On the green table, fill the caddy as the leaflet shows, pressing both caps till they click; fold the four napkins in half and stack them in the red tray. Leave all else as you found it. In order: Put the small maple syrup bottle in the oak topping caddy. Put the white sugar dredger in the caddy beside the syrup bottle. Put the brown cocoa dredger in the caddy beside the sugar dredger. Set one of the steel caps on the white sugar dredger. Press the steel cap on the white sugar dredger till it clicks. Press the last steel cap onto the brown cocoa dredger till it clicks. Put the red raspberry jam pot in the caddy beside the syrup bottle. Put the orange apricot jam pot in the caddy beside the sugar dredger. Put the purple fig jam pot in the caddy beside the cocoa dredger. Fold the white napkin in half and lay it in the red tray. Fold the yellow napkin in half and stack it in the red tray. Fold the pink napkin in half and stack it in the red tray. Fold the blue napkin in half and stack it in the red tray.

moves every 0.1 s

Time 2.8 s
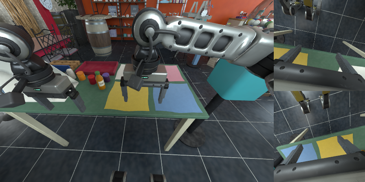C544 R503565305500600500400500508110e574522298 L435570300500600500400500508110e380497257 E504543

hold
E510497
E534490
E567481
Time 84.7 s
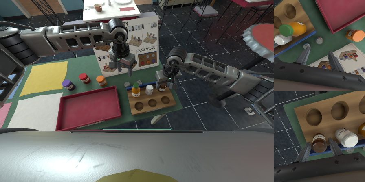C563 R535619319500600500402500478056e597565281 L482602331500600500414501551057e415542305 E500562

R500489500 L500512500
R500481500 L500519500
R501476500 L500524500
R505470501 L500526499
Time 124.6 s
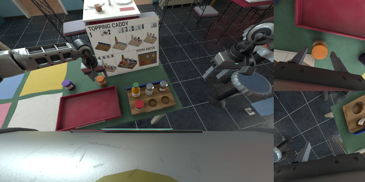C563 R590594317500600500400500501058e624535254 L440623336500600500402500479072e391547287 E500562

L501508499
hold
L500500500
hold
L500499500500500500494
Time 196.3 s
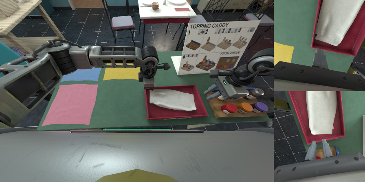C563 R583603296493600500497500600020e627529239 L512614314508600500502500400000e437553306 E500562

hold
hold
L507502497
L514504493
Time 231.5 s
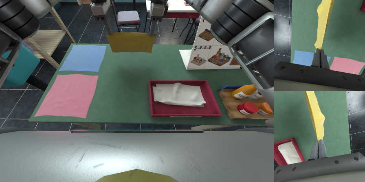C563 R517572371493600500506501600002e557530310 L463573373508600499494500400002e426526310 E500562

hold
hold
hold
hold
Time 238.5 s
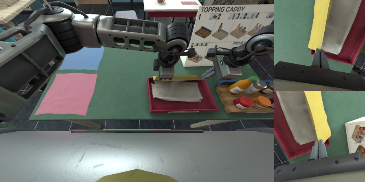C563 R581595316494598519504481598002e626533247 L527594316508598519497520402002e451535310 E500562

R500518475511499500500 L500519475510499500500
R501519475511499500500 L500519475510499500500
R501519475510499500500 L500519475510499500500
R500518476509499500500 L500518475510499500500
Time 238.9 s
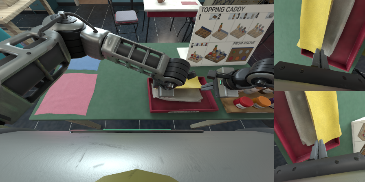C563 R581603305494594535502465594002e627525234 L527603305508594534498535406002e455539309 E500562

R500516478508499500500 L500516478508499500500
R500514481507499500500 L500515480506499500500
R500512484505499500500 L500513484505499500500
R501510487504499500500 L500510486504499500500
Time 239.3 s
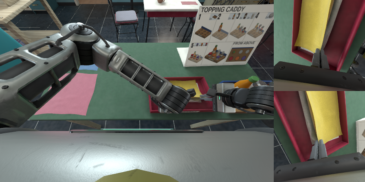C563 R580609297493590543501457590002e626520229 L527609297508590543499543410002e462543307 E500562

R500507490503499500500 L500507490503500500500
R500505493 L500505493
R500503496 L500503497
hold
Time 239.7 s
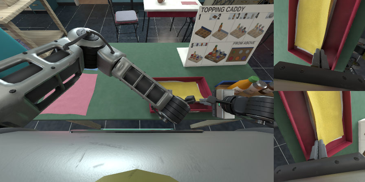C563 R580612293492588546500454589002e626519228 L527612293508588546500547412002e464544305 E500562

L500500500
hold
R500500501501500500500
R500498502 L500498502
R501497503 L500497503
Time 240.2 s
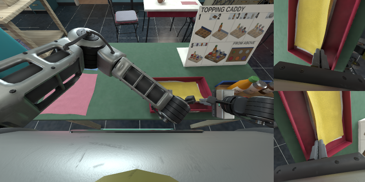C563 R580611293492588547500453588002e626519228 L527611293508588546500547411002e464544306 E500562

R501497504 L500497504
R500498505 L500498505
R500498505 L500498506
R500498505 L500499506
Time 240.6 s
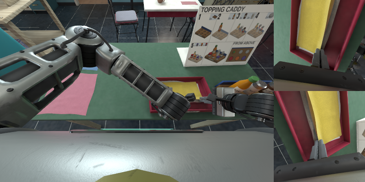C563 R580610295493588547500453588002e626519229 L527610295507588546500546411002e463543306 E500562

R500499506 L500500505
R500501505 L500500504
R500501503 L500500502501500500500
L500500501
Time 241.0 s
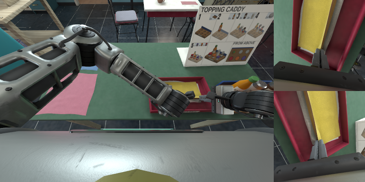C563 R580610297493588547500453588002e626520230 L527610297507588546500547412002e462543306 E500562

hold
hold
R500500497 L500500497
R500500494 L500500494
R500501492 L500502492
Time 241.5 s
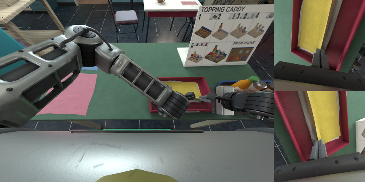C563 R580610296493588547500453588002e626520229 L527610296508588547500547412002e463543306 E500562

R500503492 L500503492
R500504493 L500504493
R500504494 L500505494
R500504495 L500504495
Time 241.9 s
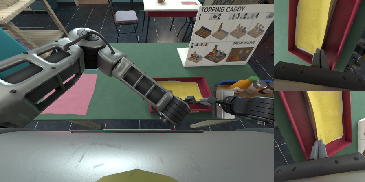C563 R580611293493588547500453588002e626519228 L527612293508588547500547412002e465545305 E500562

R500503497 L500502497
L500501499
hold
hold
R501499500500500499515 L500499500500500500515
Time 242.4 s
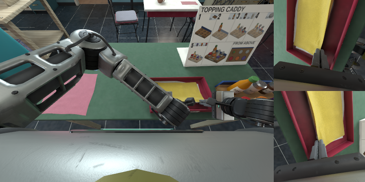C563 R580612292493588547500453588002e626519228 L527613292507588547500547412002e465545305 E500562

L500498500
R500498500500500500500
L500499500
hold
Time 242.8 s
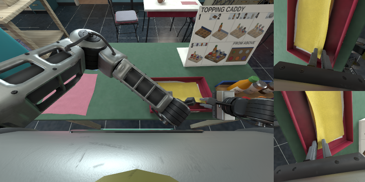C563 R580612292493588547500453588017e626519228 L527612292507588547500547412017e465545305 E500562

hold
hold
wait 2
R500496500498500500500 L500496499498500500500
R500493499496500500500 L500492499496500500500
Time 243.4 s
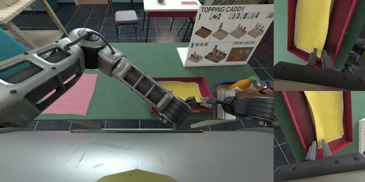C563 R580611292493589546500454589017e626518228 L527611292507588546500546411017e465545305 E500562

R501491499494501500500 L500490500494500500500
R500489500492500500500 L500489500492500500500
R500487502490500500500 L500487502489500500500
R500486503488500500500 L500486503487500500500
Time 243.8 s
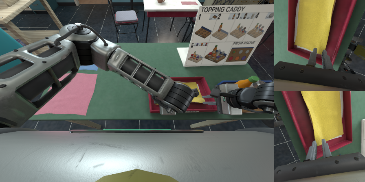C563 R581606292493594533501467594017e626517228 L527605292507594533500533406017e461543307 E500562

R500486505487500500500 L500486505487499500500
R499487506487500500508 L500487506487500500508
R499487507487500500500 L500487507487500500500
R499487508487500500509 L500487509487500500508
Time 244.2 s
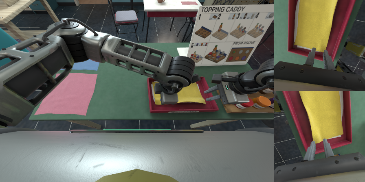C563 R581600295493599514500485599034e627522233 L527600295507599514500514401033e455541309 E500562

R500486510487500500500 L500486510487500500500
R500485511487500500508 L500485511488500500509
R499482513492500500500 L499483513493500500500
R499481513497500500508 L499482514497500500508
